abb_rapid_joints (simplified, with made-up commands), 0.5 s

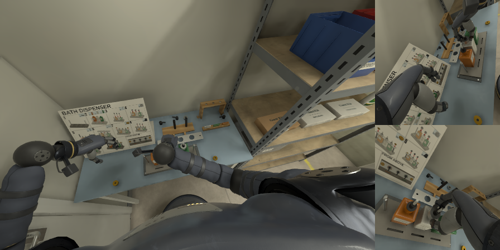R joints 15 5 -58 112 -20 -102 63, 404 18 143, 0 0 -100, 98 -19 0, 24, tips 15 27 124, 24 68 126, 6 65 124, -10 41 57, -21 40 52. L joints -4 44 5 125 63 -79 -21, 411 275 216, 0 0 -100, -71 71 0, 62, tips 15 -8 125, 24 -85 125, 6 -85 125, -10 -40 66, -21 -39 60. Torso joints 897. Base. Camera 121 -17 738, 56 -13 -82, -23 -97 0
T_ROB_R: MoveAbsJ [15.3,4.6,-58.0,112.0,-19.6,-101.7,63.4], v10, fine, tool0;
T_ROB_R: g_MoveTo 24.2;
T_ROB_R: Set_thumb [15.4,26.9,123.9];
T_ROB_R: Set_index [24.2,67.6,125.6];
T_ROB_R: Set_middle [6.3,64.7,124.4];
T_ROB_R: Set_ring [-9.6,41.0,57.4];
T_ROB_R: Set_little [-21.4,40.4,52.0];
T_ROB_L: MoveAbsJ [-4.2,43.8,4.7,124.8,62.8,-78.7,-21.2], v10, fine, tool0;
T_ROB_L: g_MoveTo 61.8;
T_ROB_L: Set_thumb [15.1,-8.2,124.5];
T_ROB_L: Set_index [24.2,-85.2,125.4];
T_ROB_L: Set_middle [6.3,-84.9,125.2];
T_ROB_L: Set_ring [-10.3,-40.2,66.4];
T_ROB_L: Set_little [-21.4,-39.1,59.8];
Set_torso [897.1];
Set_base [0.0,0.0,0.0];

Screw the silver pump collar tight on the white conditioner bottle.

T_ROB_R: MoveAbsJ [14.8,5.9,-57.5,113.0,-19.2,-101.2,63.2], v20, fine, tool0;
T_ROB_R: g_MoveTo 9.4;
T_ROB_R: Set_thumb [15.3,33.8,122.4];
T_ROB_R: Set_index [23.2,62.4,124.4];
T_ROB_R: Set_middle [6.3,62.4,123.6];
T_ROB_R: Set_ring [-10.6,42.2,56.1];
T_ROB_R: Set_little [-21.3,41.3,51.0];
T_ROB_L: g_MoveTo 61.5;
T_ROB_L: Set_thumb [15.0,-8.5,124.5];
T_ROB_L: Set_index [24.2,-86.0,125.4];
T_ROB_L: Set_middle [6.3,-84.8,125.2];
T_ROB_L: Set_ring [-10.4,-40.3,65.8];
T_ROB_L: Set_little [-21.1,-39.1,60.0];
Set_base [0.0,-0.1,0.0];
